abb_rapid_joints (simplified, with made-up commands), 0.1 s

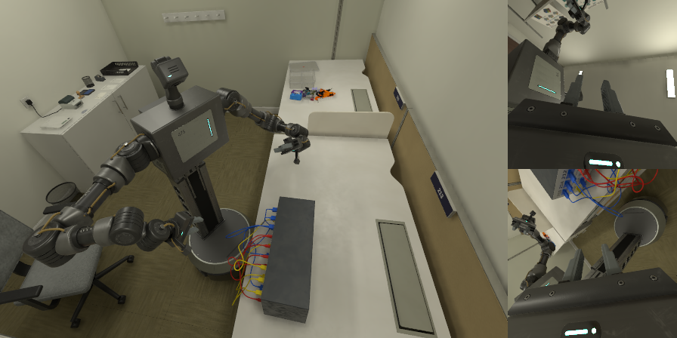R joints 89 68 -79 123 -64 34 -25, 397 -256 368, -13 68 -72, -1 -73 -68, 34. L joints 5 43 0 107 -48 63 5, 400 253 388, -2 -89 46, 72 31 62, 35. Torso joints 807. Base. Camera 924 -430 1127, -51 49 -71, 75 66 -9
T_ROB_R: MoveAbsJ [88.6,68.3,-78.5,123.3,-63.7,34.3,-25.1], v10, fine, tool0;
T_ROB_R: g_MoveTo 33.7;
T_ROB_L: MoveAbsJ [4.7,43.2,-0.3,107.4,-47.6,63.1,5.4], v10, fine, tool0;
T_ROB_L: g_MoveTo 34.7;
Set_torso [806.8];
Set_base [0.0,0.0,0.0];

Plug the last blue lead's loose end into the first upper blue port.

Stop;
